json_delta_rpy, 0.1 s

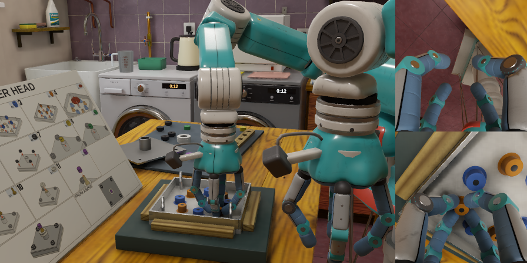R 432 9 51, 1 0 -100, -43 -90 0, 12, tips 0 -12 122, 13 0 122, 0 14 122, -13 0 122. L 379 302 145, 0 0 -100, 88 -47 0, 38, tips 0 25 123, 25 0 123, 0 -26 123, -25 0 123. Base. Camera 606 666 383, -20 -94 -27, -98 21 -1

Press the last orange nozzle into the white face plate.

{"right": {"grip": 0.12, "index": {"index_x": 1.0, "index_y": 0.0, "index_z": -0.6}, "middle": {"middle_x": 0.0, "middle_y": 1.2, "middle_z": -0.6}, "ring": {"ring_x": -1.0, "ring_y": 0.0, "ring_z": -0.6}}}
